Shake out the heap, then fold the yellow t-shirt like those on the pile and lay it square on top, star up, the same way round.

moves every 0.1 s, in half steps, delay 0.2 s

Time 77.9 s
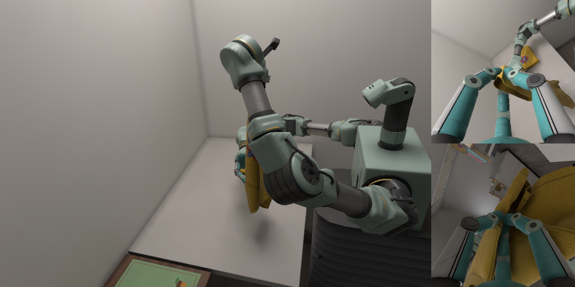C529 R518657468494523403600500494000t500492648i502507646m493505647e578655566 L527563464521547586591523466000t500508648i506495648m492496648e535586370

hold
hold
hold
hold
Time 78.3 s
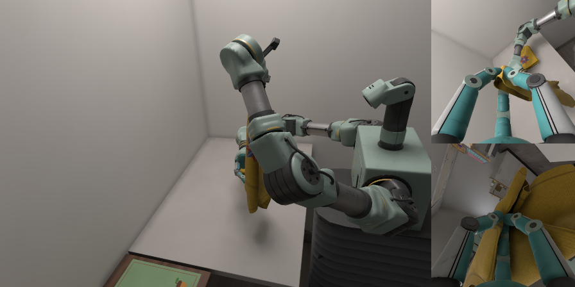C529 R518657468494523403600500494000t500492648i502507646m493505647e578655566 L527563464521547586591523466000t500508648i506495648m492496648e535586370

hold
hold
hold
hold
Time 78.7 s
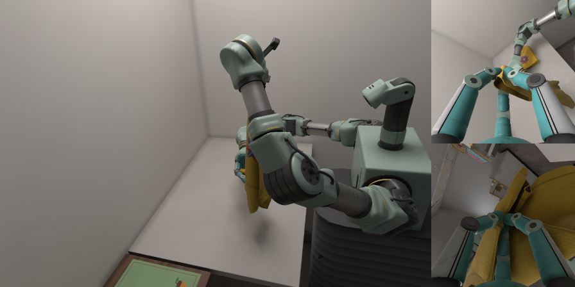C529 R518657468494523403600500494000t500492648i502507646m493505647e578655566 L527563464521547586591523466000t500508648i506495648m492496648e535586370

hold
hold
hold
hold
hold
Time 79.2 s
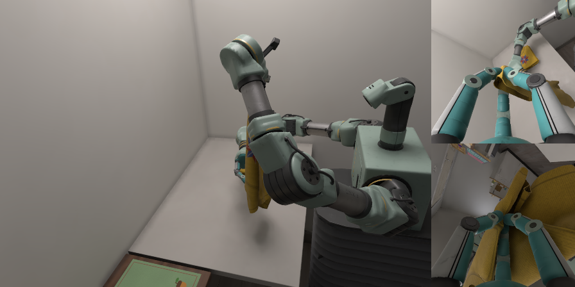C529 R518657468494523403600500494000t500492648i502507646m493505647e578655566 L527563464521547586591523466000t500508648i506495648m492496648e535586370

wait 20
R502490521505500507500 L506498500497496499500
R500484541510502513500 L510498498495492498500
R499478559515502520500 L513498499492488497500
R499478564518504523500 L514496498491488495500
R498476566521502524500 L513498501491488493500
R496474567521504524500 L513500501491486493500
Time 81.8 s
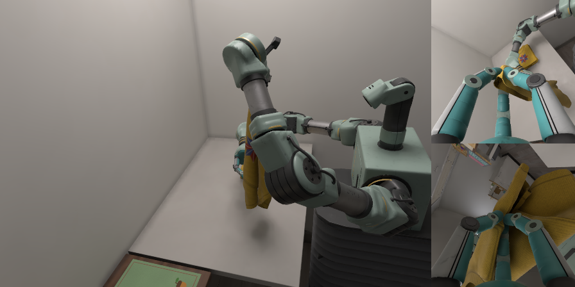C529 R518656473492527404600506493000t500492648i502507646m493505647e581652568 L527563464518549586593521469000t500508648i506495648m492496648e536585369

R496474567521502524500 L514500503491486493500
R497474569522504526500 L516500502491484493500
R497472569522502527500 L518500501491486493500
R494470568524504527500 L519502503491484493500
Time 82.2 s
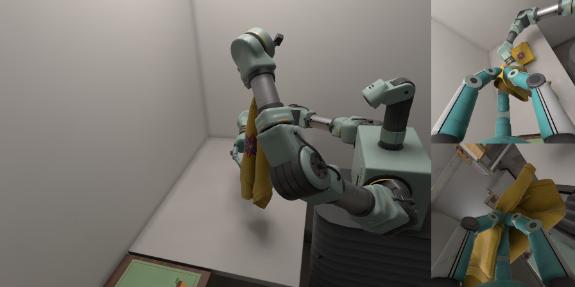C529 R517652485486537408598521493000t500492648i502507646m493505647e585645573 L529563464513553584596515475000t500508648i506495648m492496648e538582369

R493470566525504528500 L519502503489484494500
R491470565525504528500 L518502506489484494500
R490468563525504528500 L519504505489484494500
R488468559525502528500 L520504507489484494500
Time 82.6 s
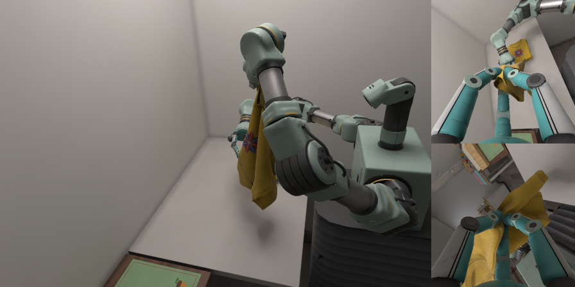C529 R515648497477546414593537495000t500492648i502507646m493505647e590639576 L531564465508557582598510484000t500508648i506495648m492496649e541580369

R488468555526504530500 L520504507488482492500
R486468549526504530500 L520504507490482491500
R485468546526504530500 L521506508490482491500
R480466541528502530500 L523506508489482494500
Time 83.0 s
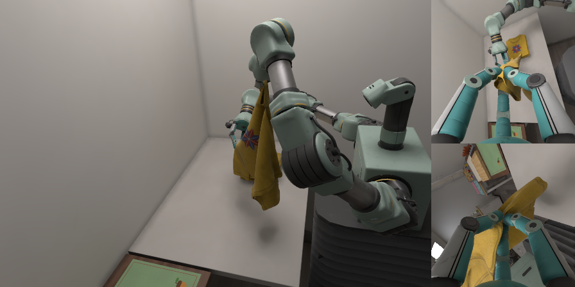C529 R512643508467553422585553500000t500492648i502507646m492504647e594633579 L534565466502562578600505493000t500508648i506495648m492496649e544576370

R478466535531498526500 L524506510488484492500
R475466532535496520500 L524506510490484491500
R474466531537494517500 L523508512492486492500e517482515
R472466531539494516500 L523510514491486493500
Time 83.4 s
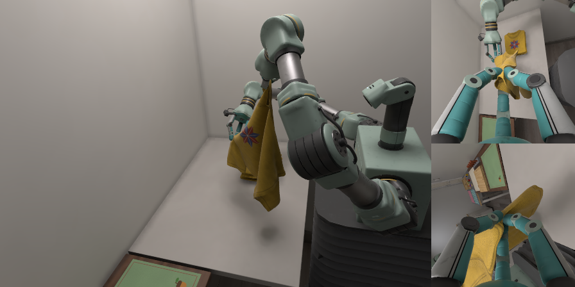C529 R509638516456558432574567509000t500491648i502507646m492504647e597628579 L537567468497567574600500503000t500508648i506495648m492496649e547572372

R473466529539492516500 L526512515491486493500
R473466529539492516500 L529512518491486493500
R472466527539492514500 L529514522491486493500
R472466527539494516500 L529516522491486493500
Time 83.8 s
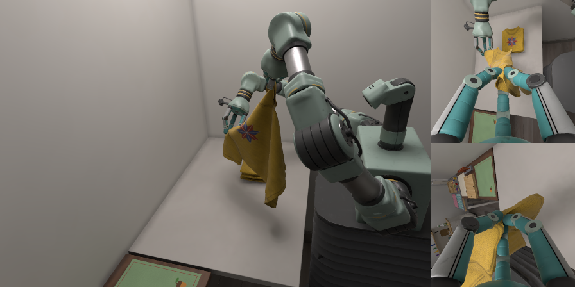C529 R503633522452568444566570528000t500491648i502507646m492504647e594620576 L541569470495572570599496512000t500508648i506495648m493496649e550569374

R472466525539494516500 L530518524492486492500
R472466525539494516500 L531520526492486492500
R472464521537492515500 L531518528492486492500
R474464520537492515500i469476466 L530520529490486491500
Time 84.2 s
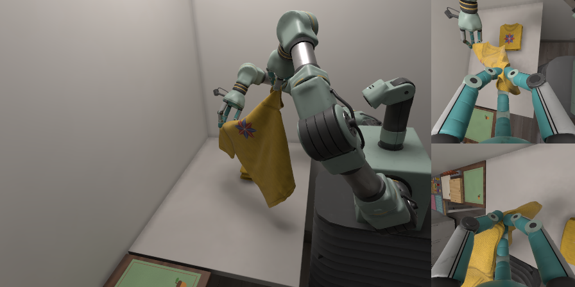C529 R498628528448574458558567546000t500492648i501507646m492504647e591612572 L545572475492576565598493521000t500508648i506495648m493496649e553566378

R475464517537492515500 L530520531491486493500
R475462517537494515500 L530522531491486493500
R475462513537494515500 L531522532492488492500
R478458509535494516500 L530524531492488492500
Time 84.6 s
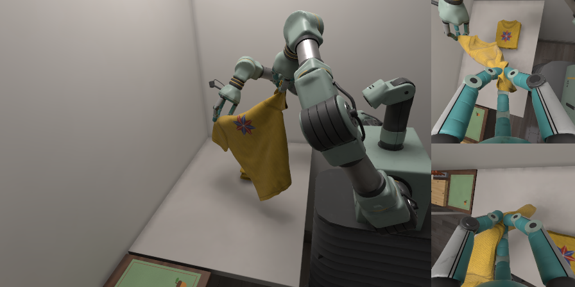C529 R493622532443577472550560563000t500491648i501507646m492504648e589605567 L550576480491579560595489529000t500508648i506495648m493496649e555564383

R479458507534494514500 L531526532492488492500
R481456506534494514500 L529526533492486492500i462523462
R481454501534492509500 L530526535490484491500
R484450498534492508500 L528528536489482489500
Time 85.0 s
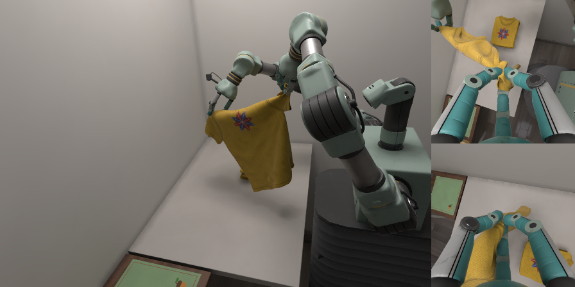C529 R488616535437576486542549576000t500492648i501507646m492504648e587599563 L555580486490583555592487537000t500508648i506495648m493496649e557561390

R483446492533492506500 L530532540488480488500
R483442490532494504500 L529536542490480487500
R483440485532494504500 L529538544490480487500e514496559
R484438483529494503500 L528540545490482487500e514498559
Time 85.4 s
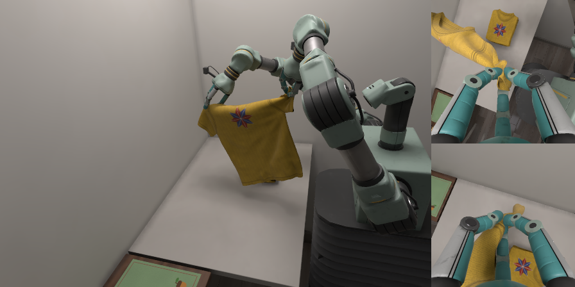C529 R485609536434575496537537585000t500492648i501507646m492504648e585593557 L559585492489586550588485545000t500508648i506495648m493495649e559560398

R485440480529492503500 L527538543491482489500e514502559
R488442481526494504500 L526536541492484491500e509506557
R492460486519496503500 L518524527495488493500e504506540
hold
